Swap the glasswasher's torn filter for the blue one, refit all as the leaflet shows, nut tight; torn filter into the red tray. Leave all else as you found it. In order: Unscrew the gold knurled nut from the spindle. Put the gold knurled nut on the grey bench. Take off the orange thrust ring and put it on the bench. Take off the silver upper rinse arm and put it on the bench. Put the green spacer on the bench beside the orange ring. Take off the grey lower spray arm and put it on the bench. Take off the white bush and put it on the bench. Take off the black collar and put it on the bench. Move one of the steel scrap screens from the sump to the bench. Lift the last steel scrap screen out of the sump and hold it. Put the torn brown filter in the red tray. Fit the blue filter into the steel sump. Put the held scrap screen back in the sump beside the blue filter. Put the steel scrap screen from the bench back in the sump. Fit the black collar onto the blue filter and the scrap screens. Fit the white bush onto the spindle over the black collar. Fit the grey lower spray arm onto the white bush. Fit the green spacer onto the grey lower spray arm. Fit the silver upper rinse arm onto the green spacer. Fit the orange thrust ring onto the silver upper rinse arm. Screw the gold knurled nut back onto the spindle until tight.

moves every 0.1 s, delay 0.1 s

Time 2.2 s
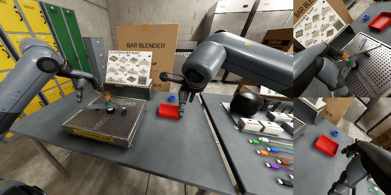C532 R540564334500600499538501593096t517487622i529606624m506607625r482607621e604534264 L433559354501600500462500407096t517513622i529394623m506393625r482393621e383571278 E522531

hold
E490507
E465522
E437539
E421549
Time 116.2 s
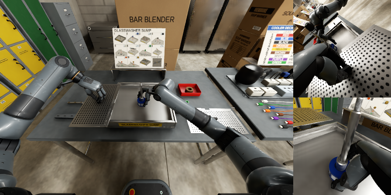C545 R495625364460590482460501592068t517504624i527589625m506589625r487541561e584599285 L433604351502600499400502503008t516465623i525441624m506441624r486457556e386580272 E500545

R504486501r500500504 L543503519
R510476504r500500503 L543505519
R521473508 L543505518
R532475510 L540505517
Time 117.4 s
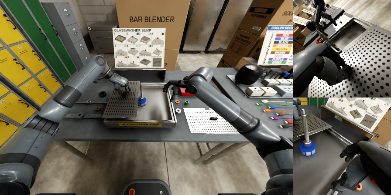C545 R539607358471595490473502596069t517504624i527590625m506589625r487540566e609588271 L465608365503600499400503502008t516465623i525441624m506441624r486457556e405583291 E500545

R550507482500506493500
R549509482501506494500
R549509482501506494500
R549510482501506493500
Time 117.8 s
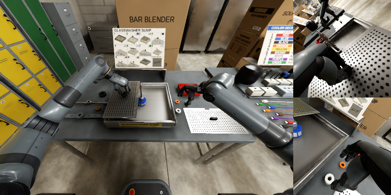C545 R561610350480598494482502598069t517504624i527589625m506589625r487540566e619584255 L465608365503600499400503502008t516465623i525441624m506441624r486457556e405583291 E500545

R549510483501506493500
R549510483501506493500
R549510483501506493500
R549510482501506493500
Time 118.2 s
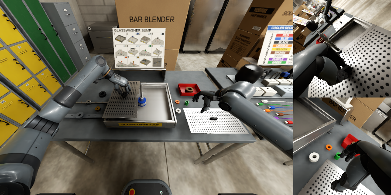C545 R583614343489599497492502600069t517504624i527589625m506589625r487540566e624579239 L465608365503600499400503502008t516465623i525441624m506441624r486457556e405583291 E500545

R548510482501507494500
R546510484501506494500
R537508487500505495500
R526505491500503496500
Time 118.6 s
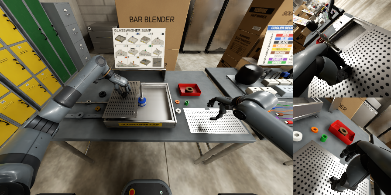C545 R604619335498600500501500600069t517504624i527589625m506589625r487540566e625577225 L465608365503600499400503502008t516465623i525441624m506441624r486457556e405583291 E500545

R513503495
R503501498500501499500
hold
hold
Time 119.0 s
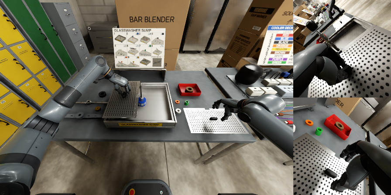C545 R608620334500600500503500600069t517504624i527589625m506589625r487540566e624577221 L465608365503600499400503502008t516465623i525441624m506441624r486457556e405583291 E500545

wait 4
L499499499
hold
hold
L500498500
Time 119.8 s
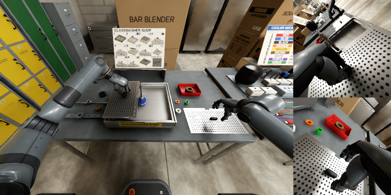C545 R608620334501600500503500600069t517504624i527590625m506589625r487540566e624577221 L465609364503600499400503502008t516465623i525441624m506441624r486457556e405583290 E500545

Rt500506500i499494500m500494500 L503499500500500501500
Rt500511500i499488500m500489500 L509502500
Rt500512500i499488500m500488500 L512505499501501501500
Rt500511500i499488500m500488500 L510507499
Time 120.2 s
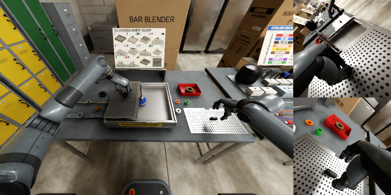C545 R608620334501600500503500600055t517510624i527581625m506582625r487540566e624577221 L467610365502600499400502502008t516465623i525441624m506441624r486457556e406583291 E500545

Rt500510500i499489500m500489500 L507507499
Rt500509500i500495500m500495500 L503508500
Rt500502500i500496500m500495500 L500508500
Rt500503500i500498500m500498500 L499508500
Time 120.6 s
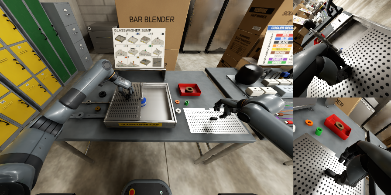C545 R608620334501600500503500600032t517522624i526571625m506571625r487540566e624577221 L470614365502600500400502503008t516465623i525441624m506441624r486457556e407585291 E500545

R500506500 L500505499
R500517501t501510498i500495499m500495498r500500498
R500524501500499500500t500502500i500499500m500499500r500500501
R501525501i500501500r500500501 L500500500
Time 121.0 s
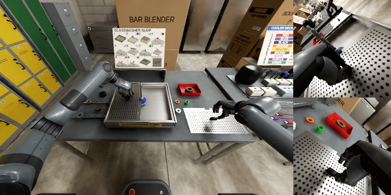C545 R608625334501600500503500600024t517527623i525567624m506567624r487540566e624579221 L470616364502600500400502503008t516465623i525441624m506441624r486457556e407586291 E500545

R500522500m500502501
R500519500i500501500
R500513500
hold
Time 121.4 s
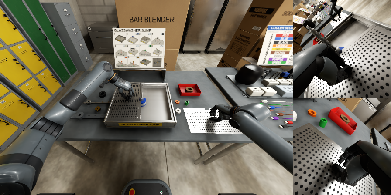C545 R609634334501600500502500600027t517525624i526569624m506568625r487540567e622582221 L470616364502600500400502503008t516465623i525441624m506441624r486457556e407586291 E500545

hold
hold
R500501500t500506500i500496500m500495500 Lt502485495i499510496m500507497
Lt500501500i500501500m500501500
Ri500496500m500495500 Li500499500m500499500
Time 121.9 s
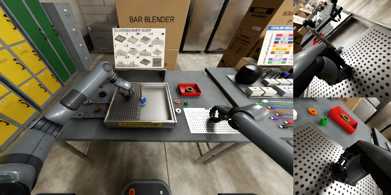C545 R609635334501600500502500600025t517526624i525568624m506567625r487540567e622583221 L470616364502600500400502503008t516466624i525441624m506441624r486457556e407586291 E500545

Rt500505500i500496500m500495500 Lt500501500i500498500m500498500
Rt500504500i500496500m500495500 Lt500501500i500498500m500498500
Rt500502500i500496500m500495500 Lt500502500i500497500m500497500
Rt500499500i500495500m500494500 Lt500506500i501494500m500494500r500501504
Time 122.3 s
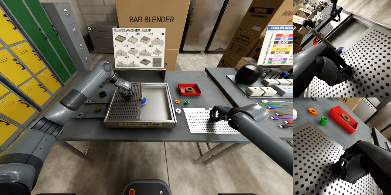C545 R609635334501600500502500600014t517532624i525563625m506561625r487540567e622583221 L470615365502600500400502503013t516468624i525439625m506439624r486457556e407586291 E500545

Ri500495500m500500499 Li500495500m500495500r500503506
Ri500495500 L500499500t501503500m500497500r500502507
Rt500503499i500499500m500497499 Lr500501506
Rt501515496i500495498m500491498r500500498 Lr500500505
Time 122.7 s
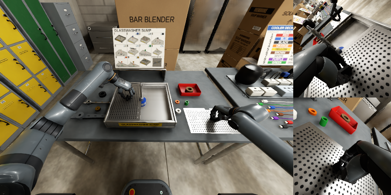C545 R609635334501600500502500600012t517530624i525558625m506559625r487540567e622583221 L470616364502600500400502503023t516473624i525433625m506434625r487460561e407586291 E500545

Rt503526490i499489495m500486494r500500497
Rt504534485i499484493m500483491 L500500500
Rr500500497
Rt504532486r500500497
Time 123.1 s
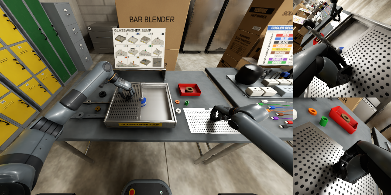C545 R609635334501600500502500600008t516533623i524557624m506557625r487541564e622583221 L470615365502600500400502503023t517473624i525433625m506434625r487460566e407586291 E500545

hold
Rt505531486r500500497
hold
hold
R500495500r500501497 L499486500t500505500i500495500m500495500
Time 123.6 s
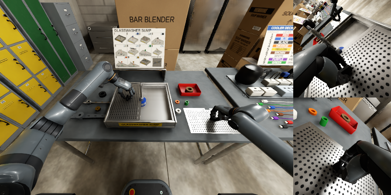C545 R608635334501600500502500600008t516533623i524557624m506557625r487541560e622583221 L470615365502600500400502503023t517473624i525433625m506434625r487460566e407586291 E500545

R500489500 L497474501500499500500t500511500i501489500m500489500
R500480500 L491474504499494500500t500515500i501485500m500484500
R499473499 L483482508497489499500t500516500i501484500m500484500
R496466500m500483491r500501499 L475491511497486497500
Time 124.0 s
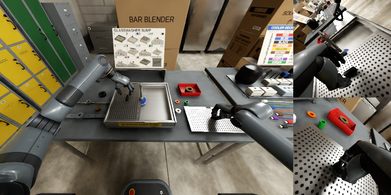C545 R608629334501600500502500600008t517533623i524558624m506557625r487542557e622581221 L467606366502600499400502497047t517485624i526421625m506421625r487460566e406583292 E500545

R492463502 L471498513497484497500e488495493
R480463507 L470501514496482497500
R469465510500499500500 L470501515496482497500
R465473511500495500500 L471502515497483497500
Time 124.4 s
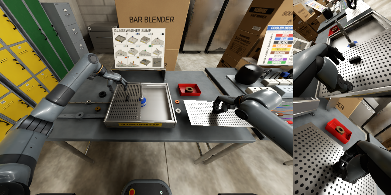C545 R602614336501600500502500600008t517533623i524558624m506557625r486542557e625577224 L455605372507600494404505471063t517493624i527413625m506413625r487460566e402581290 E500545

R466481511500490500500 L471503514497483497500
R468488510500485500500 L470504514496482497500
R469491510500482500500 L471504514497482497500
R470493510500481501500 L471504514497483498500
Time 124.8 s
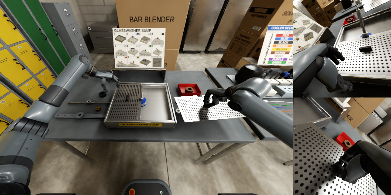C545 R588607341501600500485500599008t517533623i524558624m506557625r486542557e626572234 L442607379514599491416507446064t517493624i527413625m506413625r487460566e399581287 E500545

R470493509500481501500 L471505513497483498500
R469494509501482500500 L471506514497482497500
R469495509501482500500 L472508513496482497500
R469497510500481501500 L473511512496483497500
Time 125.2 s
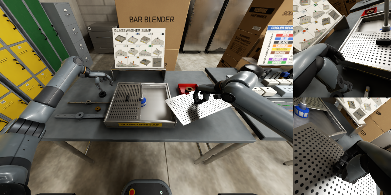C545 R574605345501600500458501591008t517533623i524558624m506557625r486542557e626571244 L429609385521597490434507425064t517493624i527413625m506413625r487460566e398580286 E500545

R470499510500481501500 L474513512497483497500
R470500509500482500500 L475516512497482498500
R469501509501482500500 L476517511497482498500
R469501509501482501500 L477518511497483497500
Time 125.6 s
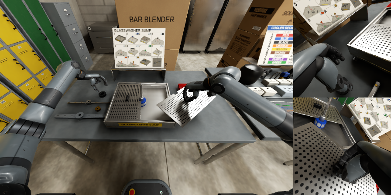C545 R561605350501600500434501575008t517533623i524558624m506557625r486542557e623574256 L418616390527596491456504410064t517493624i527413625m506413625r487460566e398581285 E500545

R470501509500482501500 L478518510497484497500
R470501510500482500500 L482514508498487498500
R469501509500482500500 L488510505498490499500
R469501508501482500500 L494505502
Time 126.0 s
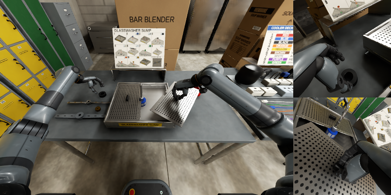C545 R548607354500600500415500553008t517533623i524558624m506557625r486542557e616578268 L410623394533594493477501403064t517493624i527413625m506413625r487460566e399582286 E500545

R470501509501482500500
R470501509500482500500 L500499500
R470501509500482500500
R470501509500482500500
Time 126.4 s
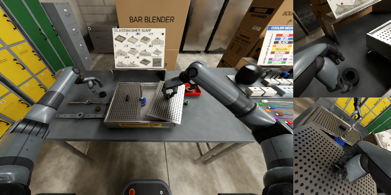C545 R534608359500600500404500528008t517533623i524558624m506557625r486542557e606580281 L409624395533594494480500402064t517493624i527413625m506413625r487460566e399582286 E500545

R471500508501483500500
R477500506501486501500
R485500504500491500500t504530487m500482490
R492499502500496500500
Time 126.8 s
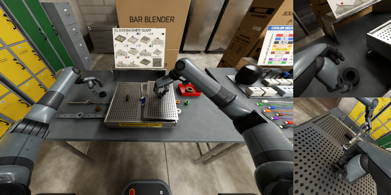C545 R523609362499600500400499504008t517533623i524558624m506557625r486542557e596580291 L409624395533594494480500402064t517493624i527413625m506413625r487460566e400582286 E500545

hold
hold
hold
R495502500500498501500 L505507498
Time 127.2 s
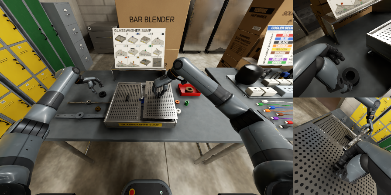C545 R522609363499600500400499502008t517533623i524558624m506557625r486542557e593579293 L409624395533594494480500402064t517493624i527413625m506413625r487460566e399582287 E500545

R489505500499497501500 L508514497
R489507500499498501500 L506518498
R493507500499499501500 L503517499
R496508499500499500500 L502515499
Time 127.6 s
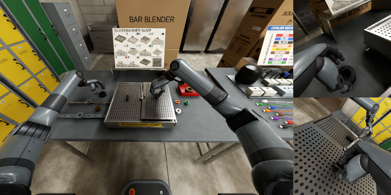C545 R518612363498600499400498499008t517533623i524558624m506557625r486542557e591580294 L412630394533594493480500402064t517493624i527413625m506413625r487460566e400585285 E500545

R499508499 L501512499
R500508500 L500507500
R500507500
hold
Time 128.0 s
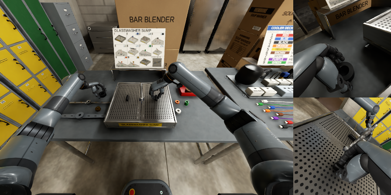C545 R517616363498600499400498499008t517533623i524558624m506557625r486542557e590582294 L412634394533594493480500402064t517493624i527413625m506413625r487460566e401586286 E500545

R500500499 L500499499
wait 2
Rt503523491i499489495m500486492 L500500500t500498500i500502500m500503500
Rt501508498i500496499m500495498 L500501500t500496500i500504500m500505500
Rt500499500i500501500m500501500 Lm500505500
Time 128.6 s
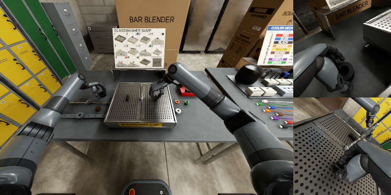C545 R517616363498600499400498499008t517533623i524558624m506557625r486542557e590582294 L412634394533594494480500402063t517493624i527413625m506414625r487460566e401586286 E500545

Rt500499500i500501500 Lt500496500i500504500m500505500
Rt500499500i500502500m500502500 Lt500497500i500505500m500505500
Rt500498500i500502500m500502500 Lt500496500m500505500
Rt500495500i501506500m500507500r500499502 Li500505500m500505500
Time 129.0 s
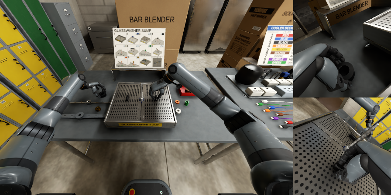C545 R517616363498600499400498499012t517530624i525560625m506559625r486542557e590582294 L412635394533594494480500402053t517489624i527418625m506420625r487460566e402586286 E500545

Rt500494500i501506500m500507500r500499505 Lt500501500i500505500m500499500
R500499500t500497500r500499505 Lt500496499i500502499m500502499
Rt501500500r500499506 Lt501485498i500505499m500506498r500500498
Rt500502500r500499505 Lt502476496i499509498m500511497r500500497
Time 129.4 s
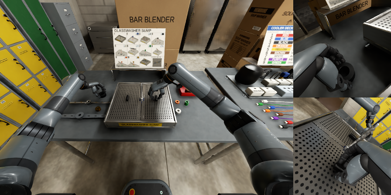C545 R517617363498600499400498499024t516525624i525566625m506566625r487541561e590582294 L412635394533594494480500402052t517490624i526422625m506421625r487460566e402586286 E500545

Rr500499504 Lt502476497i499511499m500511498
Rr500500503 Lt502476496i499513498m500513497r500500497
Lm500514497r500500497
Rr500500501
